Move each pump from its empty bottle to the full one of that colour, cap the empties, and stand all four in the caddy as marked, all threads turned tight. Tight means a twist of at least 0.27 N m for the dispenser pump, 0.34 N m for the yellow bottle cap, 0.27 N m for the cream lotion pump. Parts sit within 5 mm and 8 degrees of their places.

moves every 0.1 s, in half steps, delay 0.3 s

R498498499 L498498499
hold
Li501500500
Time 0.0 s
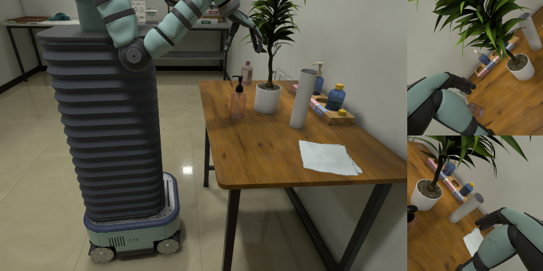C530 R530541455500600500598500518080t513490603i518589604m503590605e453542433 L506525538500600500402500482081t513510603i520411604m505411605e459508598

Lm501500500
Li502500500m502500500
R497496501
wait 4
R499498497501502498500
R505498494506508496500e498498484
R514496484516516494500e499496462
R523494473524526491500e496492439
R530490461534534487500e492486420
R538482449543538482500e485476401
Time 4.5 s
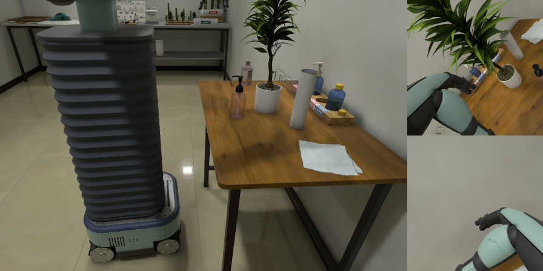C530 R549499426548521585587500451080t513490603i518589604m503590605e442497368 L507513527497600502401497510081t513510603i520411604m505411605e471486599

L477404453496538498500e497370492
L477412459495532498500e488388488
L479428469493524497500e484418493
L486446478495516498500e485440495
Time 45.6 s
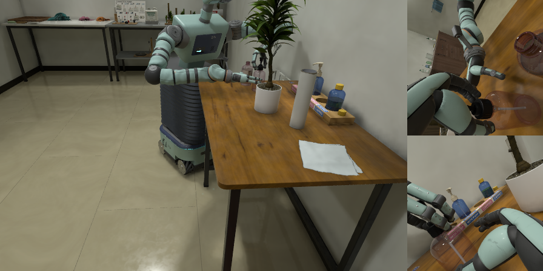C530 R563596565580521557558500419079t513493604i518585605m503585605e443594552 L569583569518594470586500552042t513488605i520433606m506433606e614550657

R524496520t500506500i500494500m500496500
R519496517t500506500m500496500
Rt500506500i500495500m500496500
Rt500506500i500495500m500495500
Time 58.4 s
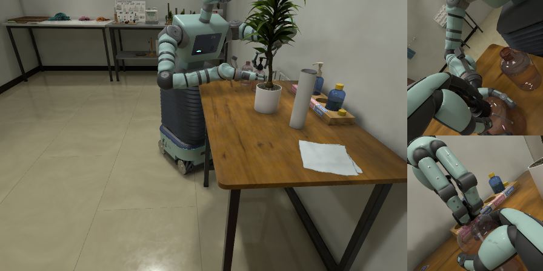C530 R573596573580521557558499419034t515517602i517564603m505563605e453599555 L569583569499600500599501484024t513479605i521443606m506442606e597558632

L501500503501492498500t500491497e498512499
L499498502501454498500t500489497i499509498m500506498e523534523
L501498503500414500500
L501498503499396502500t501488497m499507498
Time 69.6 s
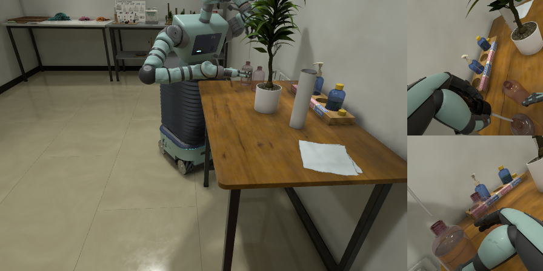C530 R551596588568521570572500430080t513493604i518586605m504586605e434594554 L557551594500600500417500556022t513477604i520444605m506443605e593503658

R525496528t500504500i500499500m500498500
R520498524t500506500i500496500m500496500
R516498518t500506500m500496500
R509498510t500506500i500496500m500496500
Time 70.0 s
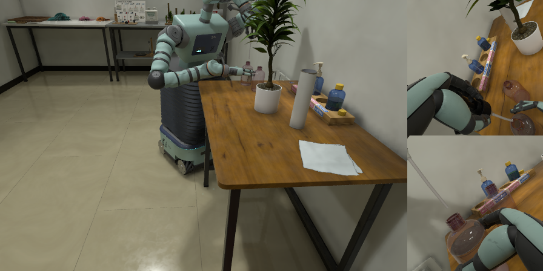C530 R558596595568521570572500430079t513494604i518586605m504586605e443600556 L558551594500600500417500556022t513477604i520444605m506443605e593503658

Rt500506500i500496500m500495500
Rt499506500i500495500
Rt500506500i500496500m500495500
Rt500506500i500496500m500495500
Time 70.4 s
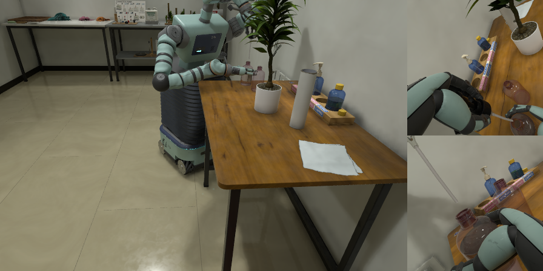C530 R560596597568521570572500430065t513502604i518580605m504580605e446602557 L558551594500600500417500556022t513477604i520444605m506443605e593503658

Rt500505500i500495500m500495500
Rt500505500m500495500
R498496504t500504500i500501500m500495500
Rt500499500m500495500
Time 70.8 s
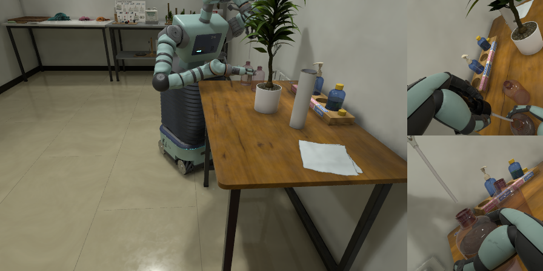C530 R560596597568521570572500430053t513509604i518575605m504574605e446602557 L558551594500600500417500556022t513477604i520444605m506443605e593503658

R499496502m500495500
Rm500495500
Rm500499500
Rt501520497i500487500m500494498
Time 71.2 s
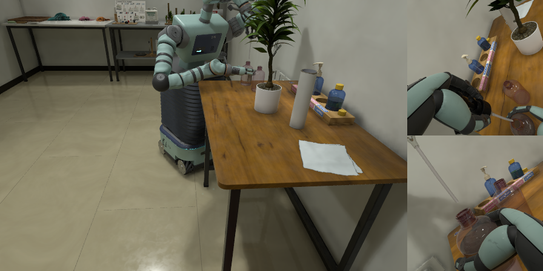C530 R560596597568521570572500430049t513510604i518576605m504568606e446602557 L558551594500600500417500556022t513477604i520444605m506443605e593503658

R499498502t503539488i499474497m500488496
R499502502t505548478i499466492m500482494
R499506502i499470493m500481494
R497508501t505542480i499474494
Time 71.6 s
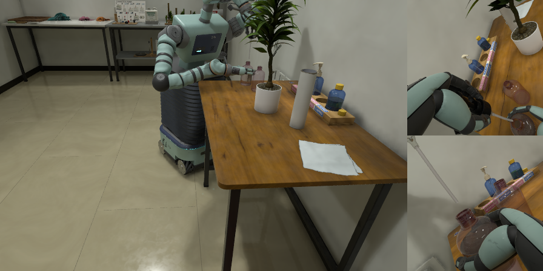C530 R560596597568521570572500430039t513516603i518569605m504566605e446602557 L558551594500600500417500556022t513477604i520444605m506443605e593503658

R498510499t504542480
R500512500
hold
Rt504542480i499473495m500485495
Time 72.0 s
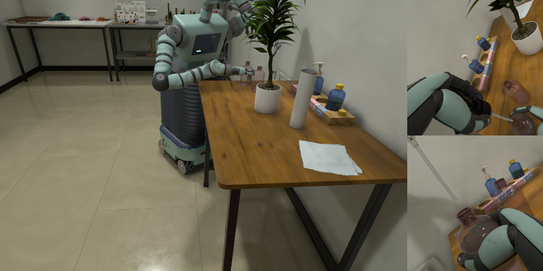C530 R560596597568520570572499430035t515518603i517567604m504564605e446603558 L557550594500600500417500556022t513477604i520444605m506443605e593503658

hold
L499498502
L499508502
L499522502
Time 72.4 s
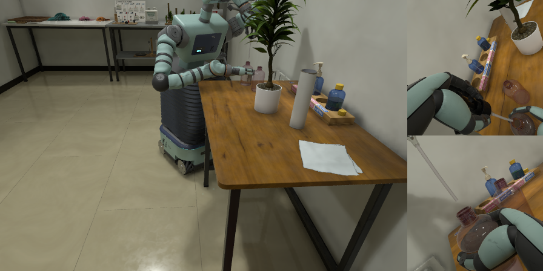C530 R560597597568521570572498430035t516518603i518567604m504564605e446603558 L557551594500600500417500556022t513477604i520444605m506443605e593503657

L499538502
L499552502e512528479
L498558499e514536473
L499560497
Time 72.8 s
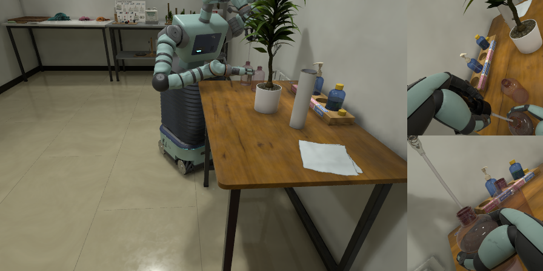C530 R560597597568521570572498430035t516518603i518567604m504564605e446603558 L557556594500600500417500556022t513477604i520444605m506443605e594505656

L498554499
Rt503546476i499468491m500479493 L496548498
L498540499
L500532500
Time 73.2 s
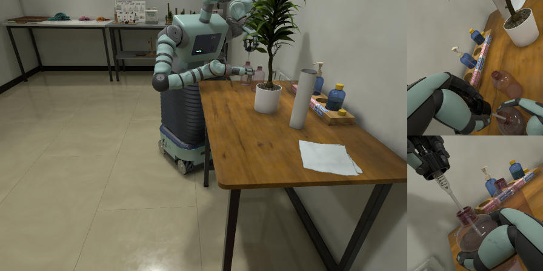C530 R560597597568521570572498430035t516518603i518567604m504564605e446603558 L557570594500600500417500556022t513477604i520444605m506443605e596511651

L499522502500502500500
L501516503
L501512503
L500508500
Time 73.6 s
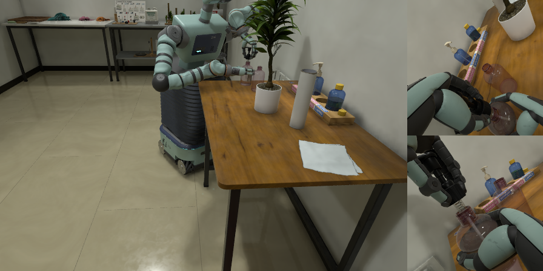C530 R560597597568521570572499430034t516518603i520566603m505563605e446603558 L556577593500600500417500556022t513477604i520444605m506443605e596515647

L500508500
L500508500
L499508502
L501508503
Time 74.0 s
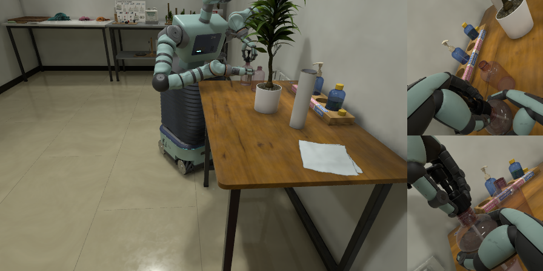C530 R560597597568521570572499430034t516518603i520566603m505563605e446603558 L556580593500600500417500556022t513477604i520444605m506443605e597516647

hold
L500500500
hold
L499498502
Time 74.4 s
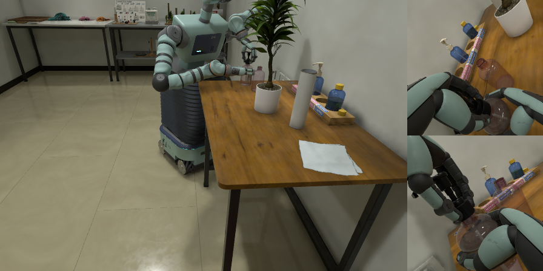C530 R560597597568521570572499430034t516518603i520566603m505563605e446603558 L557582593500600500418500557022t513477604i520443605m506443606e597517646

L499498502500506500500t502490498i499506499m500504499
L499498502500540500500t502491498e542546519
L499498502500576500500
L502500501499592502500t501490497i499508498m500505498
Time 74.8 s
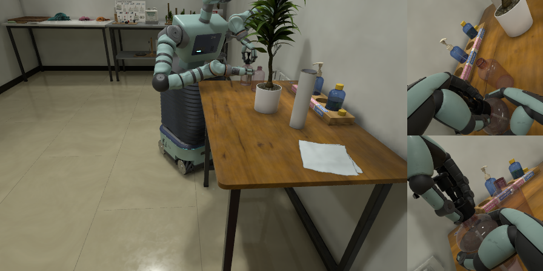C530 R560597597568521570572499430034t516518603i520566603m505563605e446603558 L556582593500600500419500558022t513477604i520443606m506442606e597518646

L500500500499594502500t501488497m500506498
L499500502500596500500t501486496i499509497m500506498
L499500502500596500500
L500500500499596502500
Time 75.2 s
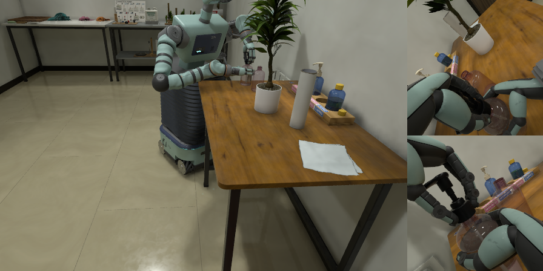C530 R560597597568521570572499430034t516518603i520565603m505563605e446603558 L556582593500600500470500595022t514477604i520443606m505442605e612536657

L500498500499596502500i499508498
L500498500499594502500
L500500500499594502500
L498500499500594500500
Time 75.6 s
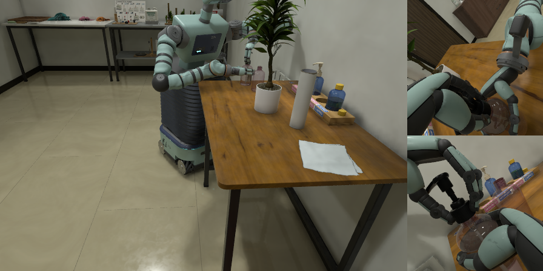C530 R560597597568521570572499430034t516518603i520565603m505563605e446603558 L556582594501600500542500591022t513477604i520444605m505443605e618549666

L498498499500588500500t501489497i499506498m500504498
L498498499500554500500t500496499i500502499m500501499
L498498499500514500500t499500500i500499500m500499500
L499498502501494498500t500501500i500498500m500498500
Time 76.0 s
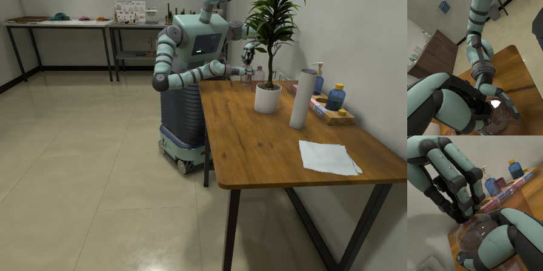C530 R560597597569521570572499430034t516518603i520565603m505563605e446603558 L557583593499600499593501538022t514478604i520444605m505443605e616556661

L499498502501482498500i500498500m500497500
L500498500500452500500t500501499i500497500m500497500e507496523
L500498500500420500500t500505499i500494500m500495500
L499498502500408500500t500505500i500495500
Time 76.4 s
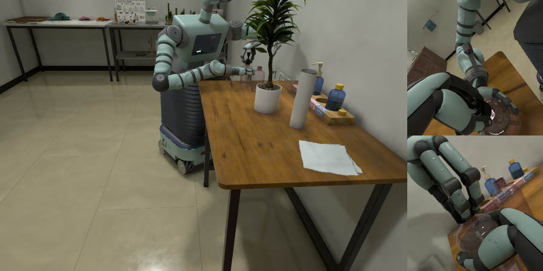C530 R560597597568520570572499430034t516518603i520565603m505563605e446603558 L556582593500600500591500542026t513480605i520442605m505441605e616556660

R500508500 L499498502500406500500
L499498502500406500500
L499498502500404500500
L500496500498404499500
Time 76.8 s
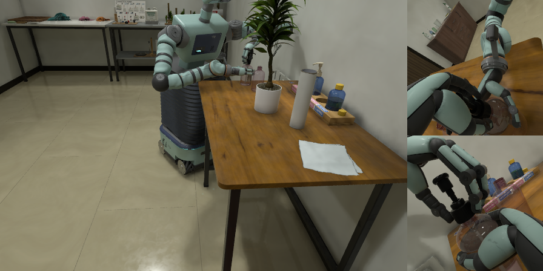C530 R560597597568521570572499430034t516518603i520565603m505563605e446603558 L556583593500600500546499589036t513485604i520437605m505437605e618549666

L498496499498404499500t500497500i500502500m500502500
L500496500500404500500t500491500i500508500m500508500
L502496501501412498500t500488500i500512500m500512500
L502496501499446497500t500494500i500506500m500506500
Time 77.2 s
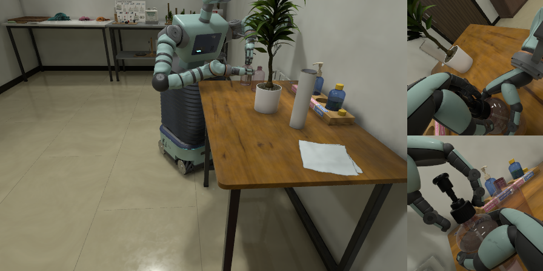C530 R560597597568521570572499430034t516518603i520565603m505563605e446603558 L556583594500600500474500597036t513485604i520437605m505437605e612536658

L501496503499480497500t500497499i500500499m500500499
Lt501491497i499501498m500502497
L501498503503508499500t502487496i499504498m500505497
L499498502502542501500i499505499
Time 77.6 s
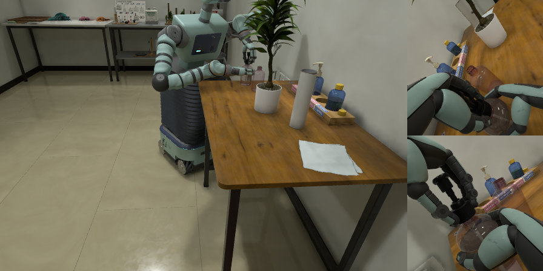C530 R560597597568520570572499430034t516518603i520565603m505563605e446603558 L557582594500600499436501577024t513479605i521443605m505442606e605525651

L499498502500576500500t501488497i499508499m500507499
L502498501500592500500
L502498501500594500500m500507498
L499498502499594502500e531572549
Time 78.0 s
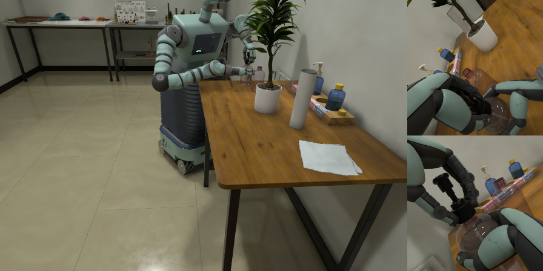C530 R560597597568521570572499430034t516518603i520565603m505563605e446603558 L557583594500600500463500593022t513477604i520442605m505442605e611533656

L499498502499594502500
L500498500500596500500
L500498500500596500500
L499500502500596500500
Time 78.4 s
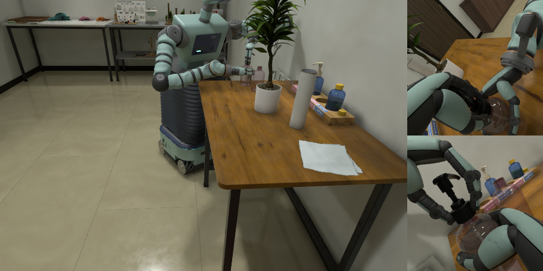C530 R560597598568521570572499430034t516518603i520565603m505563605e446603558 L557583594500600500534500594022t513477604i520443605m505443605e618547666

L499498502500596500500
L499498502500594500500
L499498502500588500500t501490498i499505499m500505499
L497498501500552500500t500497500i500502500m500502500
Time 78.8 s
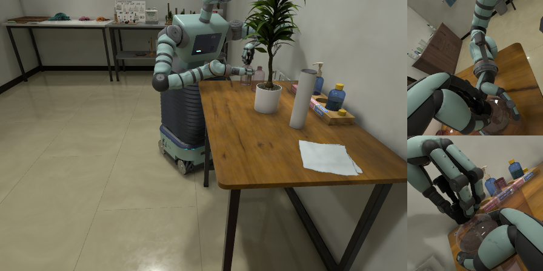C530 R560597598569521570572499430034t516518603i520565603m505563605e446603558 L557583594500600500588500547022t513477604i520443605m505443605e617555662

Lt500501500i500499500m500499500
Li500498500m500498500
Lt500501500i500497500m500497500
Lt500501500i500497500m500497500
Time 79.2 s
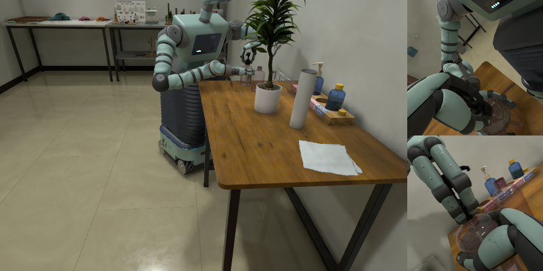C530 R560597598569521570572499430034t516518603i520565603m505563605e446603558 L557583594499600500600501508024t513479605i520443605m505443605e613557655

Lt501504500i500495500m500495500
Lt501505500
Lt500504500
L501498498t500502500
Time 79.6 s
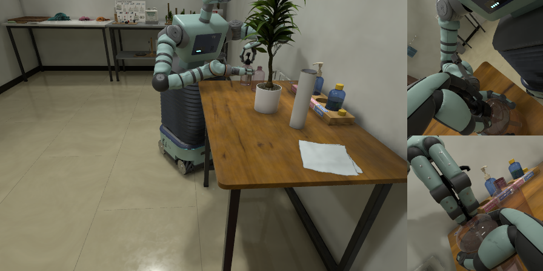C530 R560597598568520570572499430034t516518603i520565603m505563605e446603558 L557583594500600500600500508030t512481605i520439605m505439605e613557654

hold
hold
hold
L500500500500494500500
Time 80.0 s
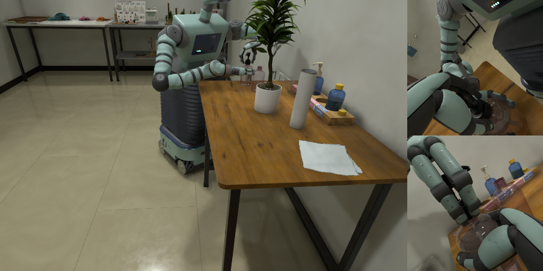C530 R560597598568520570572499430034t516518603i520565603m505563605e446603558 L557583593500600500600500508036t513485605i520437605m505436605e613557654

L502500501500484500500
L502498501500454500500
L500498500500422500500
L499498502500410500500
L499498502500408500500e514474541
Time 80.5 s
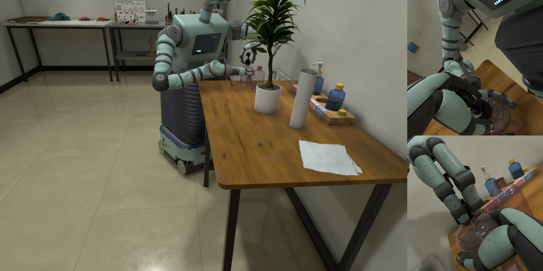C530 R560597598568520570572499430034t516518603i520565603m505563605e446603558 L557583593500600500598500519036t513485605i520437605m505436605e615557658

L499498502500408500500
L500496500499410502500
L500496500497410501500
L499498502498408499500
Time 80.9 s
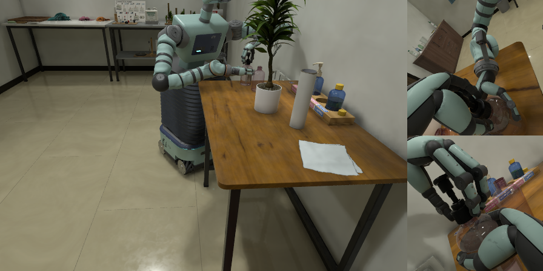C530 R560597598568520570572499430034t516518603i520565603m505563605e446603558 L557583594501600501564499577036t513485605i520437605m505436605e618550666

L497498501500408500500
L498498499500408500500t500497500i500503500m500503500
L500498500500408500500t500491500i500509500m500509500
L500496500501416498500t500488500i500512500m500512500
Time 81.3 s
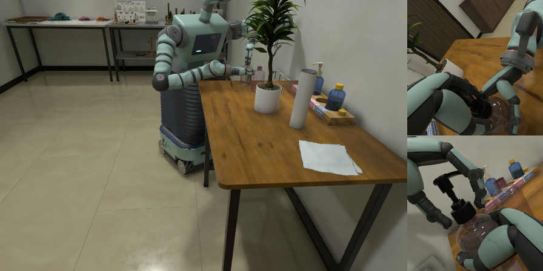C530 R560597598568520570572499430034t516518603i520565603m505563605e446603558 L557583594500600500499500600036t513485605i520437605m505436605e615539662

L500496500501448498500t500497499i500502499m500501499
L499496502501482498500t501492498i499502499m500501499
L501498503501496498500t502486496i499504498m500504497
L502498501500506500500t502485496i499506499m500507498
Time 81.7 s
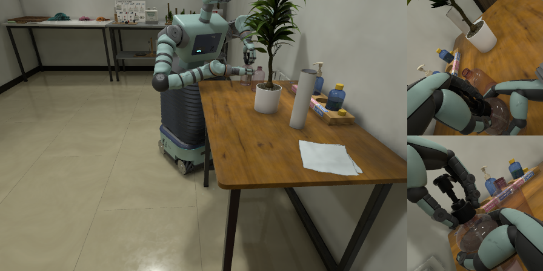C530 R560597598568520570572499430034t516518603i520565603m505563605e446603558 L557583593500600500439500580024t512480605i521444606m506443606e605525651

L500498500500540500500t502485496i499507498
L500498500500578500500
L502498501500592500500i499507498
L501498503500594500500
